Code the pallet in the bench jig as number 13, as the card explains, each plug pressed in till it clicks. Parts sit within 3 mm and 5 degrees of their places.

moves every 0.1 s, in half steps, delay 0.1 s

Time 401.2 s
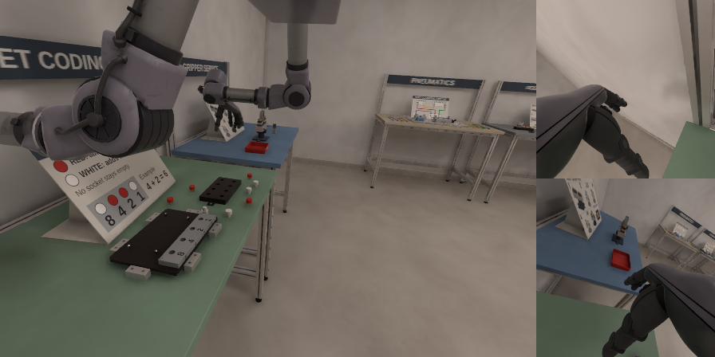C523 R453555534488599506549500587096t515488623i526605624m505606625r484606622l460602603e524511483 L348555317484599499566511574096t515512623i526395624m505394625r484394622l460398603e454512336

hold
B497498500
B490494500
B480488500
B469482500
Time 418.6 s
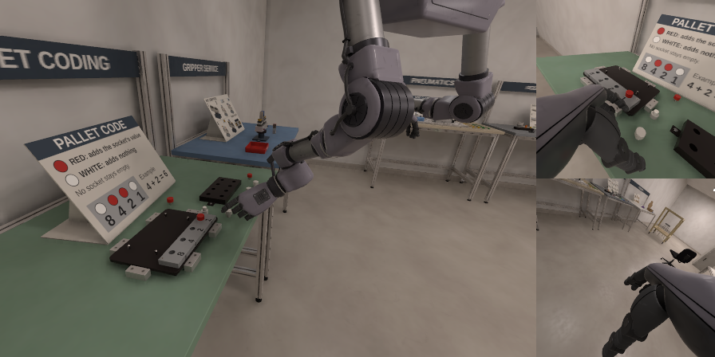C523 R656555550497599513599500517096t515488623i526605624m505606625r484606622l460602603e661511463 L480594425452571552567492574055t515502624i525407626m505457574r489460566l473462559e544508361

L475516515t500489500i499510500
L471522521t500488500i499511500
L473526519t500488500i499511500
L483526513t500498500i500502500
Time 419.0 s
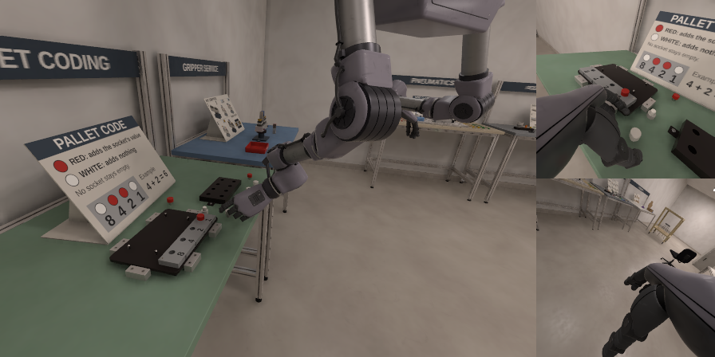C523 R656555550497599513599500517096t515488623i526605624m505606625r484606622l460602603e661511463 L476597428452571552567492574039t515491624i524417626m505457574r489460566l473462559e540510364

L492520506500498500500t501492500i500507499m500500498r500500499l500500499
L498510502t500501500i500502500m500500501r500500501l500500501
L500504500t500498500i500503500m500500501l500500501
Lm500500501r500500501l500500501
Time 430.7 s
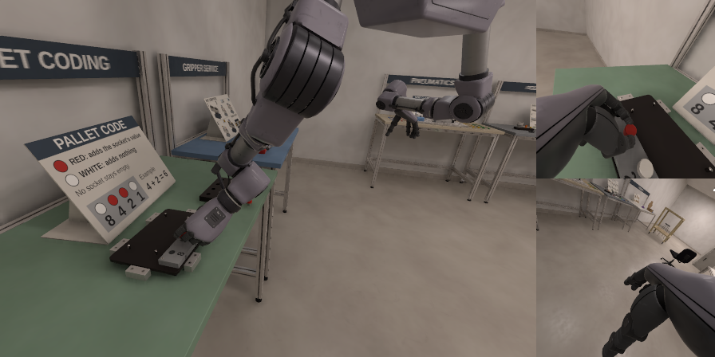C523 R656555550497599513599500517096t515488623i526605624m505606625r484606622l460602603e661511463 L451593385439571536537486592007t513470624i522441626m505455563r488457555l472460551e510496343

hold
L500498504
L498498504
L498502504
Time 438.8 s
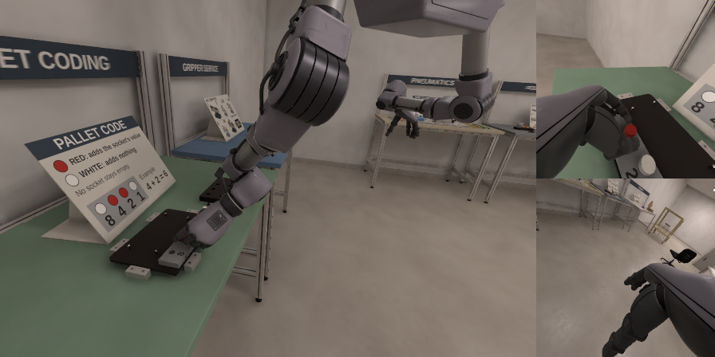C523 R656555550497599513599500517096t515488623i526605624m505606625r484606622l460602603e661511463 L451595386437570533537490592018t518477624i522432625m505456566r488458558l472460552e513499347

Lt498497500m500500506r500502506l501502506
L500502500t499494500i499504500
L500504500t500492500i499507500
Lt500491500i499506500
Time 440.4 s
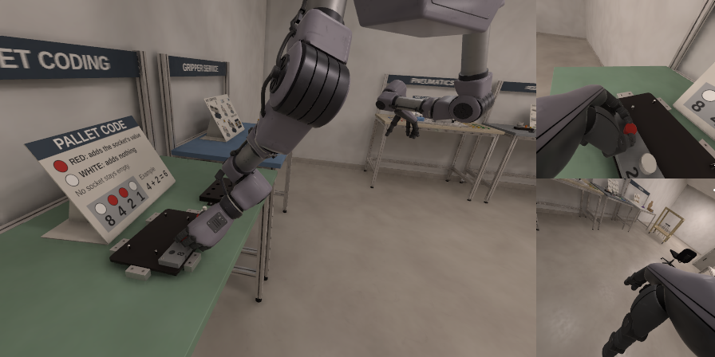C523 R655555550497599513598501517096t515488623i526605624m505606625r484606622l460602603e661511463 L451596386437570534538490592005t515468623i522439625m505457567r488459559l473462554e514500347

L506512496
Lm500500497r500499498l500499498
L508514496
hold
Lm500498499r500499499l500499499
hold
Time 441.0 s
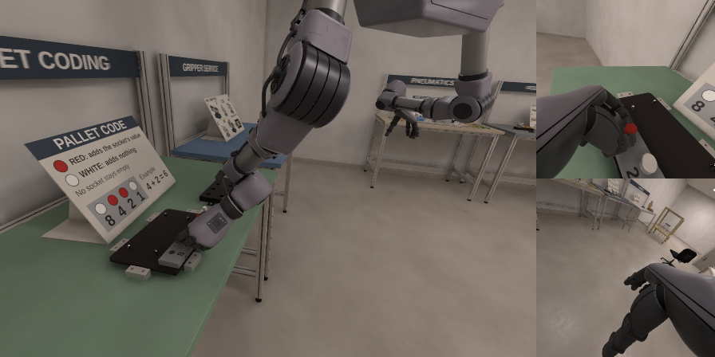C523 R655555550497599513599501517096t515488623i526605624m505606625r484606622l460602603e661511463 L451597386437570534538490592006t515469623i522439625m505457563r488458556l473461552e514500348

hold
L502500500
L502498500
L500498500
L500496500
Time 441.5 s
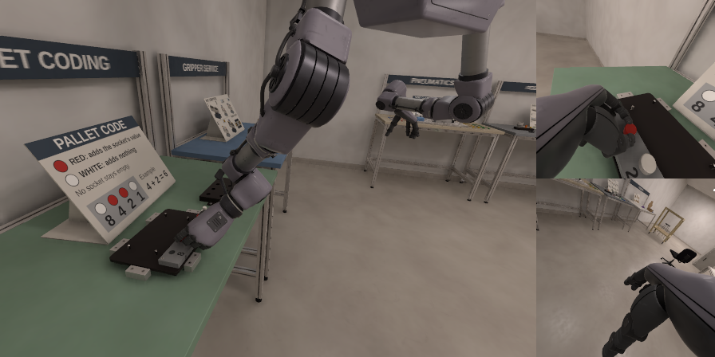C523 R656555550497599513599501517096t515488623i526605624m505606625r484606622l460602603e661511463 L451596386437570533538490592006t514468623i522439625m505455563r488457555l472460551e514500347

hold
hold
L502500498t504481494i498520492l500499500
L502498500t501493499i499507498l500499500
L506482504500506500500t500501500i500499500l500501500
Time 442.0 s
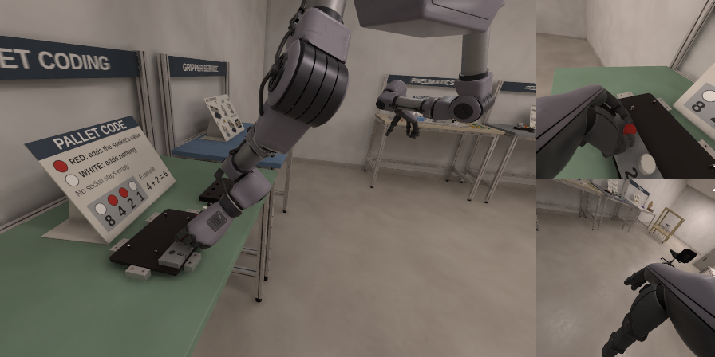C523 R656555550497599513599500517096t515488623i526605624m505606625r484606622l460602603e661511463 L451596386437570533537490592006t513468623i522439625m505455563r488457555l472460551e513499347

L511464514500514500500l500501500
L524456535500522500500t500502500
L538460554500528500500t501505500i501495500m500501504r500502504l500501503
L551474570500532502500t501508501i501492500m500502507r500503506l500501504
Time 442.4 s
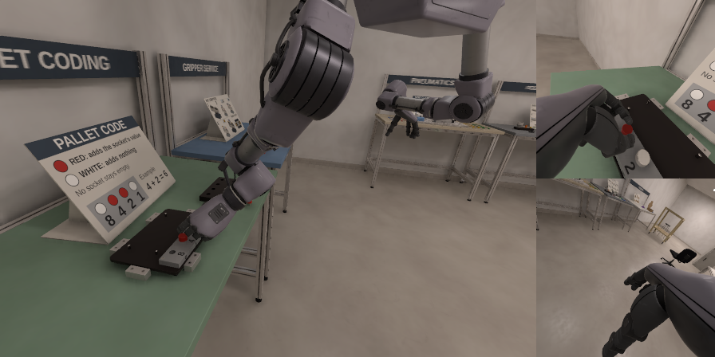C523 R656555550497599513598501517096t515488623i526605624m505606625r484606622l460602603e661511463 L453590390441571539545490589007t513469623i522438625m505455563r488457555l472461551e514496343

L556486580500536502500t501511501i501489501m500502508r500502507l500501505
L556500584500536502500t501512501i501488501m500501507r500501506l500501505
L556504586500536502500t501512500i501488500m500500505r500500505l500501504
L556508582500534500500t500512500i501489500l500500503
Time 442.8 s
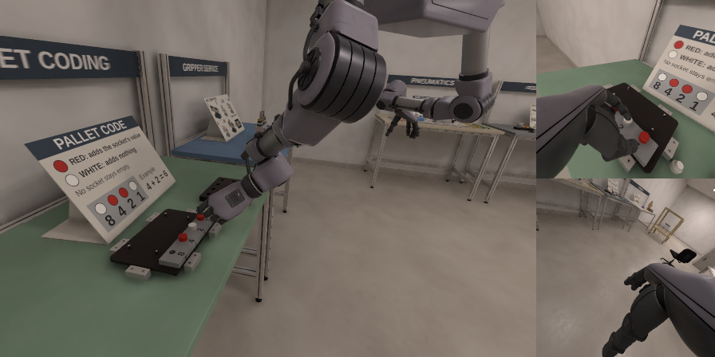C523 R656555550497599513599500517096t515488623i526605624m505606625r484606622l460602603e661511463 L465586406451571551566491575022t514479624i523427626m505457571r489460563l473462556e525498343

L556510582500536500500t500512500i501489500r500500502
L556512584500536500500t500512500i501489500l500500501
L556516584500536500500t500510500i501490500
L556520582500536500500
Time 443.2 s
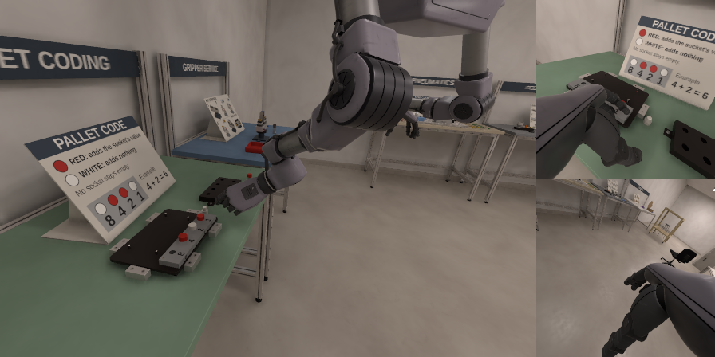C523 R656555550497599513599500517096t515488623i526605624m505606625r484606622l460602603e661511463 L477588424466571562582491556044t515494624i524413626m505457574r489460566l473462559e537502349

L551524576502534502500
L541524560502526500500
L530522547500520500500
L517512523500512500500
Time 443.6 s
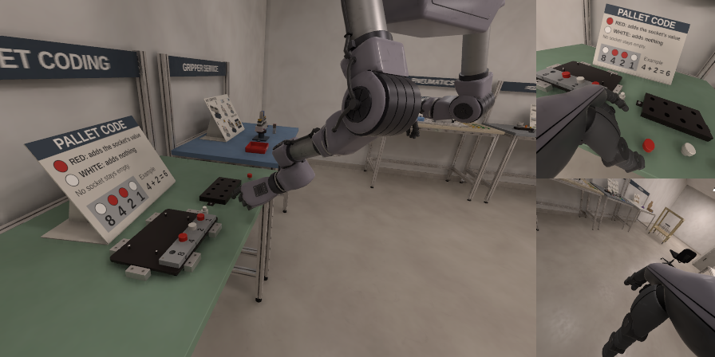C523 R656555550497599513599500517096t515488623i526605624m505606625r484606622l460602603e661511463 L488593440480570568593492536053t514500624i525407626m505457574r489460566l473463559e544506357

L506504506
hold
hold
L493510514t501498500
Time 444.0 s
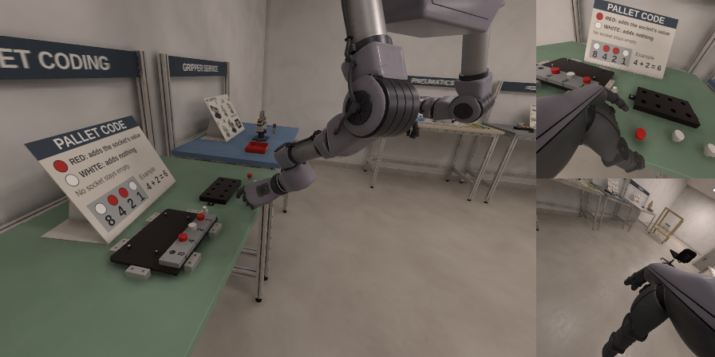C523 R656555550497599513599500517096t515488623i526605624m505606625r484606622l460602603e661511463 L491594443484570569595492531053t514500624i525407626m505457574r489460566l473463559e545507359

L487518527t501495500i500504500
L484524535t500491500i499507500
L487528529498500498500t500490500i499510500
L493524518t500489500i499510500
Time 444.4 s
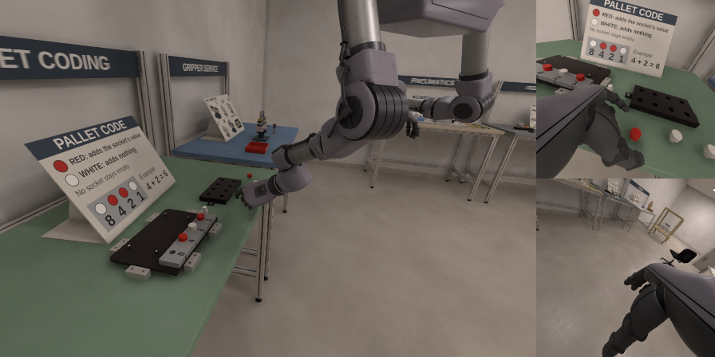C523 R656555550497599513599500517096t515488623i526605624m505606625r484606622l460602603e661511463 L488597448484570569595492530047t515496624i524410626m505457574r489460566l473463559e543510364

L496518510t500489500i499510500
L500510504t500490500i499511500
Lt500492500i499511500
Lt500493500i499511500
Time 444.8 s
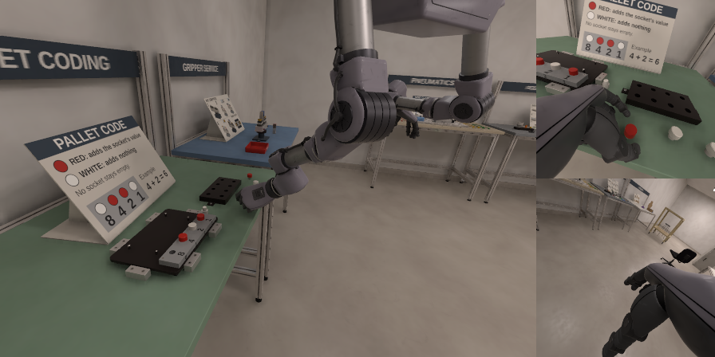C523 R656555550497599513599500517096t515488623i526605624m505606625r484606622l460602603e661511463 L488601451484571569595491531028t515483624i523423626m505457574r489460566l473463559e542512368

Lt500492500i499511500
Lt500491500i499507500
Lt500490500i499507499
Lt500499500i500505499
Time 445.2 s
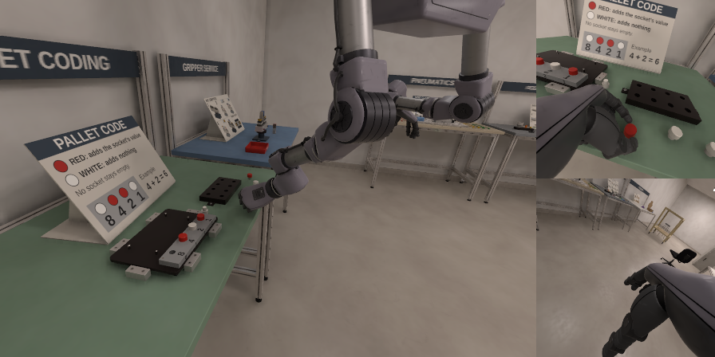C523 R656555550497599513599500517096t515488623i526605624m505606625r484606622l460602603e661511463 L488601451484571569595491531011t515472625i522437626m505457574r489460566l473463559e542512369

Lt501494498i499512497m500500499r500500498l500500499
Lt501486495i498518493m500500497r500500497l500500497
Lt502480493i498519492
Lm500500497r500500497
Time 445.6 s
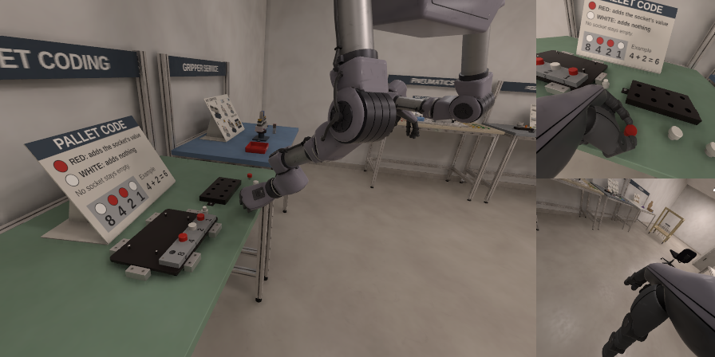C523 R656555550497599513599500517096t515488623i526605624m505606625r484606622l460602603e661511463 L488601451484571569595491531008t514472624i522441625m505457573r489460564l473463558e542512368

Lt504479494i498518493m500500497r500500497l500500498
L500498498t505480494m500500497l500500498
L498482494500494500500m500500497r500500497l500500498
L491460484500488500500t505481494i498520492m500500497l500500498
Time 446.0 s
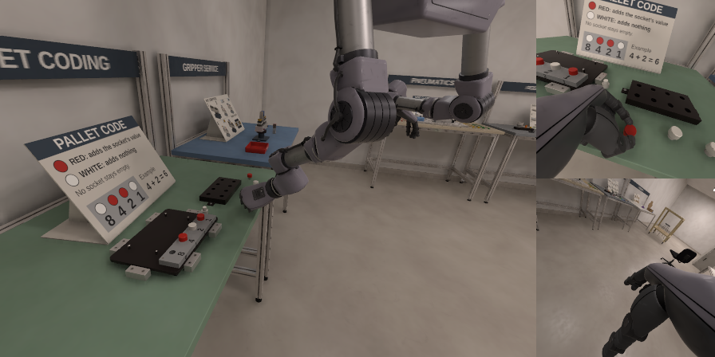C523 R656555550497599513599500517096t515488623i526605624m505606625r484606622l460602603e661511463 L488601451484571569595491531007t513470624i522440626m505457569r489460561l473463555e542512368

L482446465502482498500
L473446443502476498500m500500497r500499497l500499498
L463456426502474498500
L458470418500474498500
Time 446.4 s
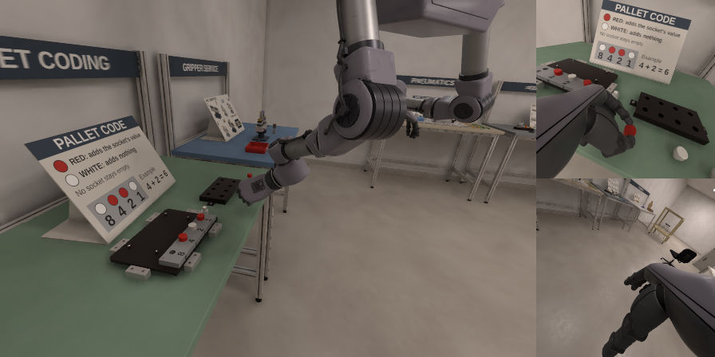C523 R656555550497599513598501517096t515488623i526605624m505606625r484606622l460602603e661511463 L484592443477571567590490542007t513470624i522441626m505457566r488459558l473462553e542508360

L454484412500472500500t506481494m500499498r500499499l500499499
L456492410502472500500
L456496412502472498500
L454498410500472498500m500499500r500499500l500499499
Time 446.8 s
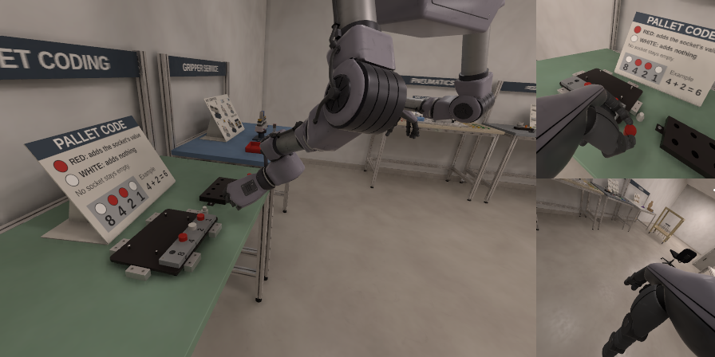C523 R656555550497599513598501517096t515488623i526605624m505606625r484606622l460602603e661511463 L475587425465571561580489559007t514470624i522441626m505456563r488458556l473461552e534502349

L454498410500472498500
L456498410500472498500
L456498412500474498500
L454498412500474498500
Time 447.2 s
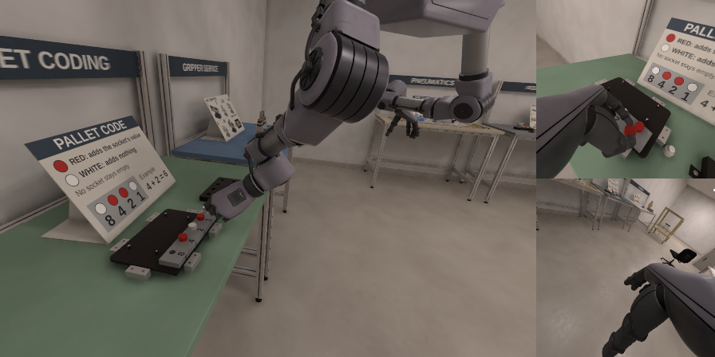C523 R656555550497599513598501517096t515488623i526605624m505606625r484606622l460602603e661511463 L465587406454571554566487574008t514470624i522441626m505455563r488457556l472460551e522496341

L454500412500472498500
L454504412500472498500
L458512418500474498500
L461518424500476498500
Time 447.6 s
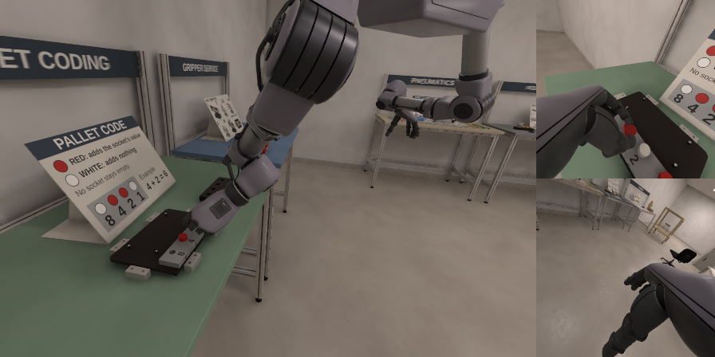C523 R656555550497599513599501517096t515488623i526605624m505606625r484606622l460602603e661511463 L455587387446571544551486585008t514470624i522441626m505455563r488457556l472460551e510489337

L472524445500480498500
L483526467498486498500
L493518484
hold
